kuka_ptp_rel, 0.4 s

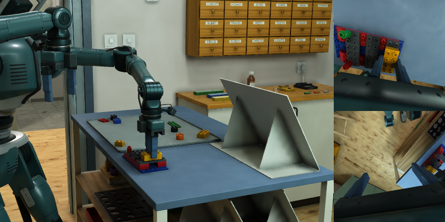R joints 118 51 -94 117 -66 98 -113, 368 -194 286, 0 0 -100, 0 100 0, 110. L joints 90 13 -107 67 -83 75 97, 544 57 55, 0 0 -100, 69 -72 0, 30. Torso joints 433. Base. Camera 1049 -1260 503, -32 92 -21, 95 32 0

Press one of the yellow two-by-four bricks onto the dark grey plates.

R: PTP_REL {A1 -0.23, A2 -0.25, A3 -0.14, A4 -0.66, A5 -0.14, A6 0.03, A7 -0.44}
L: PTP_REL {A1 -2.01, A2 -0.95, A3 -0.55, A4 -2.28, A5 -0.62, A6 -1.33, A7 -1.05}
L: GRIP(21.2)
